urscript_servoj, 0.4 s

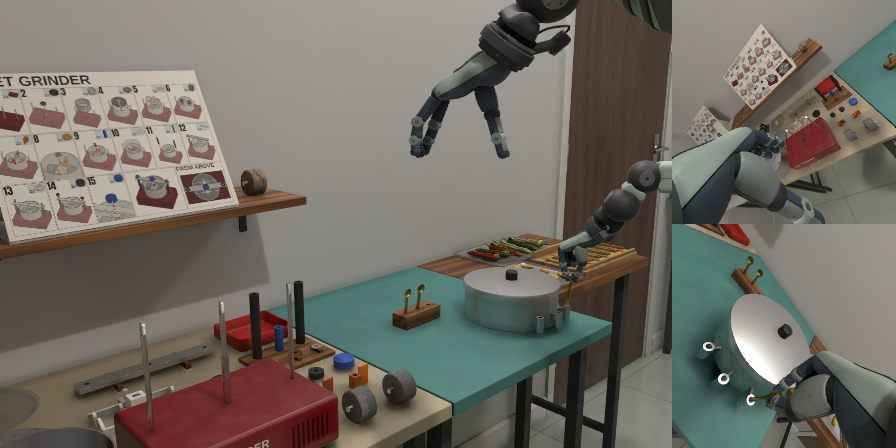R joints 94 108 83 118 54 19 -68, 366 -503 112, -1 -1 -100, 95 -32 -1, 0, tips 13 31 105, 13 47 105, 5 37 55, -8 36 48. L joints 169 40 64 107 84 -31 -29, 402 209 480, 0 0 -100, -100 0 0, 81, tips 13 10 103, 18 -89 104, 3 -89 105, -11 -90 102. Torso joints 737. Base. Camera 160 973 573, 47 -85 -23, -88 -48 -2
servoj([1.6375, 1.8794, 1.4459, 2.0591, 0.9426, 0.3396, -1.1838]) # right
rq_move(255) # right
set_thumb([0.013, 0.031, 0.105]) # right
set_index([0.013, 0.047, 0.105]) # right
set_middle([0.005, 0.037, 0.055]) # right
set_ring([-0.008, 0.036, 0.048]) # right
servoj([2.9538, 0.6941, 1.1248, 1.8641, 1.4741, -0.5405, -0.5022]) # left
rq_move(0) # left
set_thumb([0.013, 0.010, 0.103]) # left
set_index([0.018, -0.089, 0.104]) # left
set_middle([0.003, -0.089, 0.105]) # left
set_ring([-0.011, -0.090, 0.102]) # left
set_torso([0.737])
set_base([0.000, 0.000, 0.0000])

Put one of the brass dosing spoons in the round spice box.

servoj([1.6323, 1.8053, 1.4583, 1.9771, 1.0139, 0.2915, -1.1591]) # right
set_thumb([0.014, 0.038, 0.102]) # right
set_index([0.015, 0.039, 0.104]) # right
set_middle([0.005, 0.037, 0.054]) # right
servoj([2.9519, 0.6927, 1.1240, 1.8621, 1.4730, -0.5397, -0.5028]) # left
